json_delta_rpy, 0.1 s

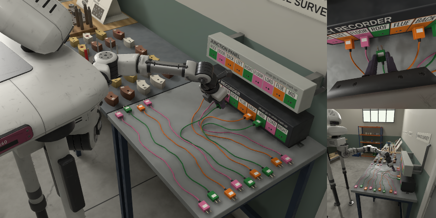R 871 -38 58, 50 -4 -87, -8 -100 0, 24. Base. Camera -122 -757 941, 54 58 -60, 73 -68 0

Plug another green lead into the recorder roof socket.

{"arm": {"position": {"x": 6.8, "y": -2.2, "z": -1.6}, "rotation": {"roll": 0.1, "pitch": 0.1, "yaw": -0.8}, "grip": 0.00}}
